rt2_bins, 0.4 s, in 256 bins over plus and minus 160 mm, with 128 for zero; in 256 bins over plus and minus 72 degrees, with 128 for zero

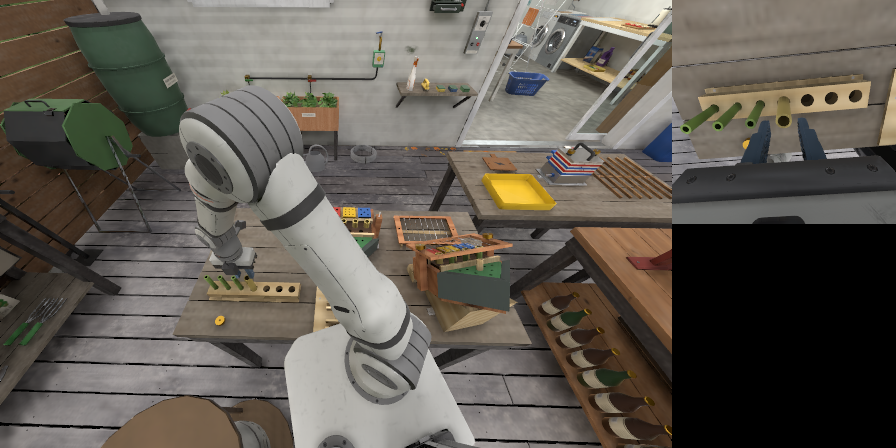R 407 305 142, 0 0 -100, -32 -95 0, 33. Base. Head -17 50. Camera -3 127 789, 62 -19 -76, -29 -96 0

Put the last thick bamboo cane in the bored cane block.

0 128 128 106 128 128 128 179 128 128 128 128 128
